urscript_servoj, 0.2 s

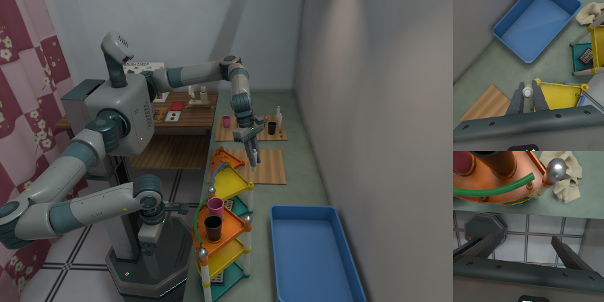R joints 83 96 -72 117 95 -99 22, 384 -580 256, 0 0 -100, 0 -100 0, 128. L joints 102 7 -95 90 88 -75 49, 637 -118 273, 25 -18 -95, -58 -82 0, 20. Torso joints 753. Base. Camera 668 -1091 1031, -12 80 -59, 99 14 -2
servoj([1.4522, 1.6705, -1.2650, 2.0384, 1.6637, -1.7332, 0.3781]) # right
rq_move(0) # right
servoj([1.7743, 0.1235, -1.6498, 1.5702, 1.5375, -1.3057, 0.8577]) # left
rq_move(215) # left
set_torso([0.753])
set_base([0.000, 0.000, 0.0000])

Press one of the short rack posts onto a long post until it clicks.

servoj([1.4530, 1.6692, -1.2639, 2.0401, 1.6645, -1.7347, 0.3809]) # right
servoj([1.7511, 0.0548, -1.6552, 1.5362, 1.5080, -1.2943, 0.8957]) # left
rq_move(254) # left
set_base([0.000, 0.000, 0.0001])
